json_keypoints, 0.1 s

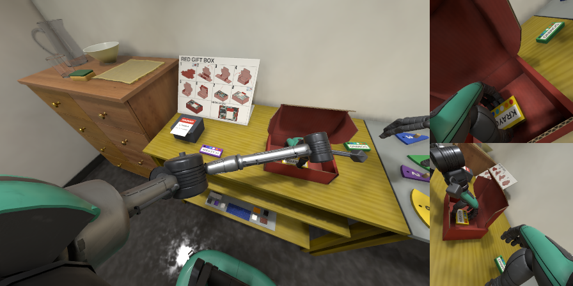R 593 -337 880, 13 16 -98, 59 78 21, 89, tips 15 -5 124, 21 99 125, 4 99 125, -12 99 122, -28 99 105. L 575 -106 741, 2 -1 -100, -100 -6 -2, 48, tips 14 -13 124, 21 -76 125, 4 -76 125, -12 -77 122, -27 -72 109. Base. Camera 169 33 1222, 60 30 -74, 37 -92 -8
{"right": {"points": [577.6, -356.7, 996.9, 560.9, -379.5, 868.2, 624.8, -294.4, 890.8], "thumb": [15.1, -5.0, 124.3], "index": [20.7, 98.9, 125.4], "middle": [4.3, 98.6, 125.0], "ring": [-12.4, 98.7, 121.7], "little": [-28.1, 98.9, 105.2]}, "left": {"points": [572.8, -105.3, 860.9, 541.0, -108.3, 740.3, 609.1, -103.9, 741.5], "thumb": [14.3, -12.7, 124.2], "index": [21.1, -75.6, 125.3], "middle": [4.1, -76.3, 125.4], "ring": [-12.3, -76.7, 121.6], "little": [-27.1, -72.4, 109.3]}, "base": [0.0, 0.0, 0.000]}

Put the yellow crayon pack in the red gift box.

{"right": {"points": [584.2, -355.2, 994.8, 566.6, -377.6, 866.6, 631.9, -295.9, 887.8], "thumb": [15.1, -2.5, 124.3], "index": [20.7, 96.3, 125.4], "middle": [4.3, 96.0, 125.0], "ring": [-12.4, 96.3, 121.7], "little": [-28.2, 97.5, 105.9]}, "left": {"points": [572.8, -105.1, 861.2, 548.3, -107.6, 740.7, 601.9, -104.1, 741.7], "thumb": [14.5, -23.6, 123.3], "index": [21.0, -70.5, 124.8], "middle": [4.1, -73.0, 124.9], "ring": [-12.7, -74.2, 121.6], "little": [-27.2, -72.2, 109.3]}, "base": [-0.1, -0.1, 0.000]}
